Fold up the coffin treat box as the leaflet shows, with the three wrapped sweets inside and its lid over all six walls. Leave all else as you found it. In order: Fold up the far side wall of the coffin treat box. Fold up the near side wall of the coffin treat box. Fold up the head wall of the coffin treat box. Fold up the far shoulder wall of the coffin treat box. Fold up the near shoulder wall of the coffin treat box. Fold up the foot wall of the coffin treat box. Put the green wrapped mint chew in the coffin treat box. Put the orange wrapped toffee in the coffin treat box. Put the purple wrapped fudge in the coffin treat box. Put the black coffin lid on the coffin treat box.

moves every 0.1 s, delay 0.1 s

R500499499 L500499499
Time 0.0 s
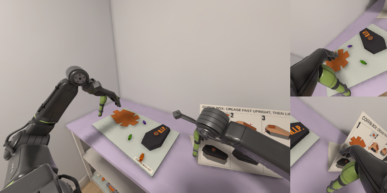C524 R559591329499600500559500581096t515488623i521606624m504606625r487607622l472604602e601560258 L454568364500600500442500419096t515512623i521394624m504394625r487393622l472396602e399572312 E536524

B500503501
B501509505
L499499499 B501519510
B502529515
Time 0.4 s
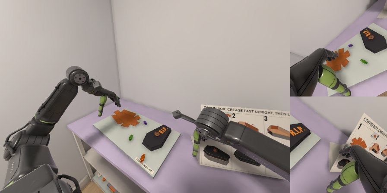C523 R558591329499600500559500581096t515488623i521606624m504606625r487607622l472604602e599560259 L453567365500600500441500419096t515512623i521394624m504394625r487393622l472396602e397572313 E536524

B502538519
B503545523
B503550526
B503554528
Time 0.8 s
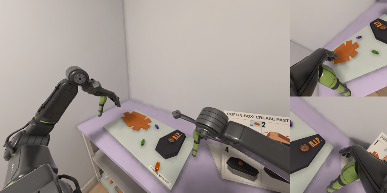C523 R558591329499600500559500581096t515488623i521606624m504606625r487607622l472604602e602560256 L453568364500600499442500419096t515512623i521394624m504394625r487393622l472396602e401572311 E536524

B503557529
B503559530
B503558530
B503556529
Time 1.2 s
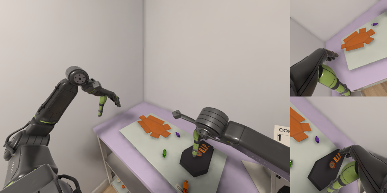C524 R559591329500600500559500581096t515488623i521606624m504606625r487607622l472604602e600560258 L453568364500600499442500419096t515512623i521394624m504394625r487393622l472396602e399572312 E536524

B503552527
B502547524
B502541521
B502532516
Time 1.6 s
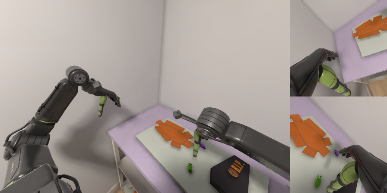C524 R559591329500600500559501581096t515488623i521606624m504606625r487607622l472604602e603560255 L454568364500600499441500419096t515512623i521394624m504394625r487393622l472396602e401572311 E536524

B502524512
B501514507
hold
hold
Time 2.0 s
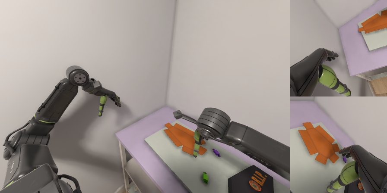C524 R559591328500600500559501581096t515488623i521606624m504606625r487607622l472604602e602560257 L454568364500600499441500419096t515512623i521394624m504394625r487393622l472396602e400571311 E536524

B500500500
E488508
E461524
E430544
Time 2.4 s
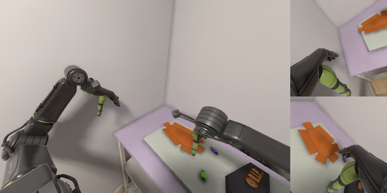C525 R554590332499600500555500584096t515488623i521606624m504606625r487607622l472604602e599560263 L447567362500600499445500416096t515512623i521394624m504394625r487393622l472396602e395571307 E534525

E407558
E405559
E425546
hold
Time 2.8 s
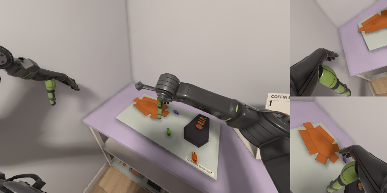C537 R516586345500600500524500597096t515488623i521606624m504606625r487607622l472604602e581555296 L405562338500600499477500403096t515512623i521394624m504394625r487393622l472396602e374567269 E514538

hold
hold
hold
hold
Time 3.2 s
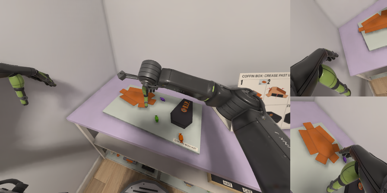C541 R503584347500600500513500599096t515488623i521606624m504606625r487607622l472604602e574554304 L394561328500600499487500401096t515512623i521394624m504394625r487393622l472396602e371565256 E508541

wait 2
Lt504498501i500498499
Lt531479502i501490496m500493499r500498499
Lt555449491i503474485m500482496r499488496l498497498
Lt555422471i505467477m500468489r497480491l494491493
Lt521411454i505472477m500463480r496468480l490485487
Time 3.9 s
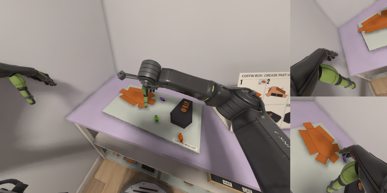C541 R503584347500600500513500599096t515488623i521606624m504606625r487607622l472604602e574554305 L394561328500600499487500401093t546493625i522385620m504386624r487390620l472395602e371565256 E508541

Lt490431460m501476485r496476482l490482483
Lm501489491l493488488
Lt488487493i500497497m500496496r499499499l498497497
Lt494500503i501505505m500518513r500509508l499500500
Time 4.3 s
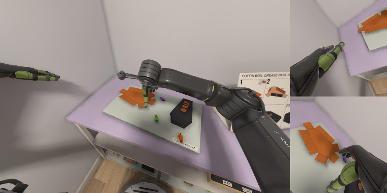C541 R503584347500600500513500599096t515488623i521606624m504606625r487607622l472604602e574554305 L394561328500600499487500401030t562401577i527360601m505351606r483358600l461378587e371565256 E508541

Lt492509511i502515512m500573518r503548521l502522515
Lt484515515i502525518m501606483r506592499l510563512
Lt477517514i502517511m501585446r507591454l517581480
Lt480513507i501511506m501539445r505554438l514560453
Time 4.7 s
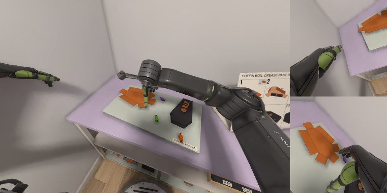C541 R503584347500600500513500599096t515488623i521606624m504606625r487607622l472604602e574554305 L394561328500600499487500401000t553408588i528374613m504422623r485408621l464404603e371565256 E508541

Lt487506502i500509504l509522455
Lt496503500m500500493r500499486
Lt500503501m500499494r500500496l500499494
Rt504502501i500502499 Lr500500499
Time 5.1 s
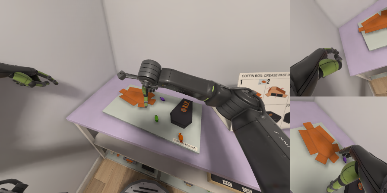C541 R503584347500600500513500599096t515488623i521606624m504606625r487607622l472604602e574554305 L394561328500600500487500401000t533420594i529389621m505460568r490462560l478463556e371565256 E508541

Rt531521502i501510496m500507499r500502499 Lt500502501
Rt555551491i503526485m500518496r499512496l498504498 Lt500501500
Rt555579471i505533477m500532489r497520491l494509493 Lt499500499
Rt521589454i505528477m500537480r496532480l490515487
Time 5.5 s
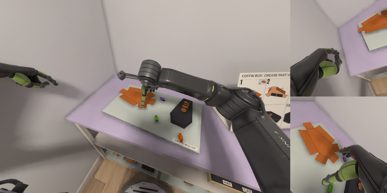C541 R503584347500600500513500599093t545506625i522615620m504614624r487610621l472605602e574554305 L394561328500600500487500401000t533422595i529390621m506460564r490463559l478463555e371565256 E508541

Rt490569460m501524485r496525482l490516485
Rm501511491l493511488
Rt489512493i500503497m500504496r499501499l497503496
Rt493500504i501495505m500481513r501490509l499500500
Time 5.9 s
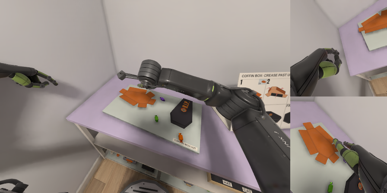C541 R503584347500600500513500599032t565598578i527640602m505649607r483642601l461621588e574554305 L394561328500600500487500401000t532422594i529390621m506460563r490463559l478463555e371565256 E508541

Rt491491512i502485512m500431519r503454521l502484512
Rt484485515i502475518m501396487r506409500l510440514
Rt477483513i502483511m501414445r506408454l517418483
Rt481487506i501489506m501458441r504444438l514437456
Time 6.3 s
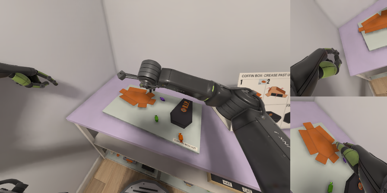C541 R503584347500600500513500599000t552592588i528626613m504581624r486593621l464600602e574554305 L394561328500600500487500401000t532422594i529390621m506460563r490463559l478463555e371565256 E508541

Rt488492502i500491504l509475454
Rt495497500l503499477
Rt500498501m500501497r500501496l501501493
Rt500498501
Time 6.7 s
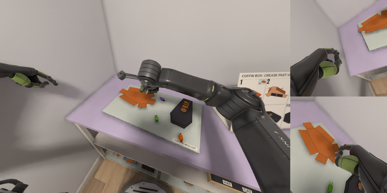C541 R503584347500600500513500599000t533580594i529611621m505540565r490537560l478537557e574554305 L394561328500600500487500401000t532422594i529390621m506460563r490463559l478463555e371565256 E508541

L501499500500500499500
Rt500499500l500500499 L502500502500500498500
L503502504500500497500
L505503506501500495500e502506504
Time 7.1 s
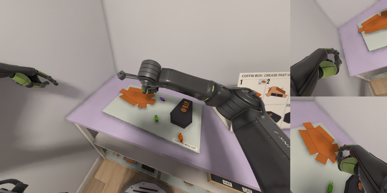C541 R503584347500600500513500599000t533578595i529610621m505541564r490538559l478537555e574554305 L394561328502600499487500401000t532422594i529390621m506460563r490463559l478463555e371565256 E508541

L506504509501501494500e503510507
L508504511501501493500e504510510
L510505514500501491500e504510510
L512506516501501490500e505509511
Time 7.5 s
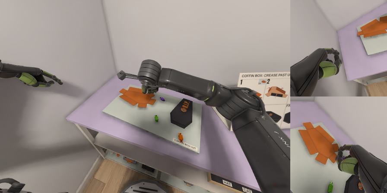C541 R503584347500600500513500599000t533578595i529610621m505541564r490538559l478537554e574554305 L398564333512599500486502401000t532422594i529390621m506460563r490463559l478463555e372569260 E508541

L515506518501502489500e505510511
L518505520501502489500e507510516
L521504523501502489500e508509519
L525502525501503489500e509508521
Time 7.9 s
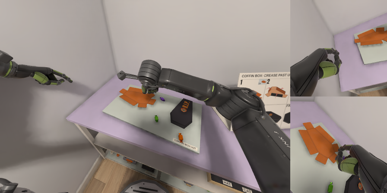C541 R503585347500600500513500599000t533578595i529610621m505541564r490538559l478537554e574554305 L404566341525597500484504401000t532422594i529390621m506460563r490463559l478463555e374572264 E508541

L528501525500503489500
L530499526500503489500
L533498526500504490500e512502525
L538500523498504493500e514500527
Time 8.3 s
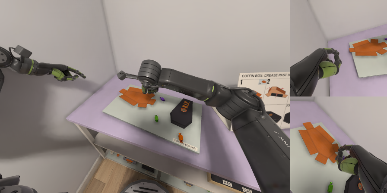C541 R503584347500600500513500599000t533578595i529610621m505541564r490538559l478537554e574554304 L416567352540591498480507402000t532422594i529390621m506460563r490463559l478463555e378574273 E508541

L542503517495504498500e517499530
L546504512493505502500e521497534
L548502508492506505500e523494534
L548498506493505507500e524488534
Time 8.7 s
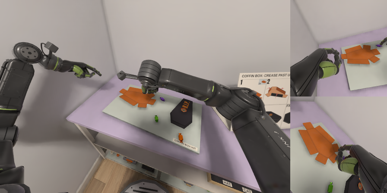C541 R503585347500600500513500599000t533578595i529610621m505541564r490538559l478537554e574554304 L434569360544589488473501404000t532422594i529390621m506460563r490463559l478463555e385573287 E508541

L545494505495505509500e524484531
L542491503497504511500e524479529
L538489501498503512500e523477525
L534488499499502512500e523478522
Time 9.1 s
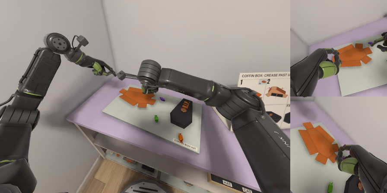C541 R503584347500600500513500599000t533578595i529610621m505541564r490538559l478537554e574554304 L452567362530593478467488406000t532422594i529390621m506460563r490463559l478463555e396566300 E508541

L530487499500501512500e521477518
L525488498501500511500e519477515
L520489498501500510500e516479512
L516490498502500510500e515481509
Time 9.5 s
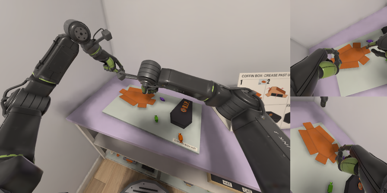C541 R503585346500600500513500599000t533578595i529610621m505541564r490538559l478537554e573554304 L465562362511597477468481407000t532422594i529390621m506460563r490463559l478463555e406554310 E508541

L512490498502499508500e511482506
L510492498502499506500
L507494498501499504500
L504496499
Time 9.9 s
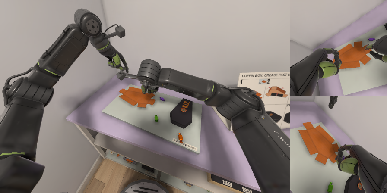C541 R503584347500600500513500599000t533578595i529610621m505541564r490538559l478537554e573554304 L469559362502598479471480406000t532422594i529390621m506460563r490463559l478463555e410549311 E508541

hold
hold
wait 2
L501499498
L501498497
